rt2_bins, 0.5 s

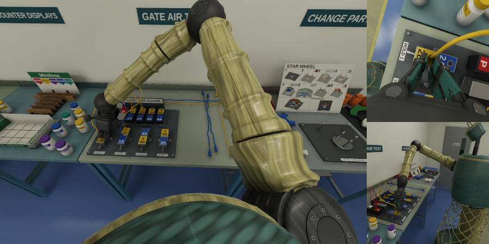R 745 72 67, 19 32 -93, 84 -54 -1, 14. Base. Head -30 46. Camera 120 -40 670, 60 -35 -72, -50 -87 0

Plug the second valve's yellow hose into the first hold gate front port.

0 128 128 127 128 128 127 190 128 128 128 128 128
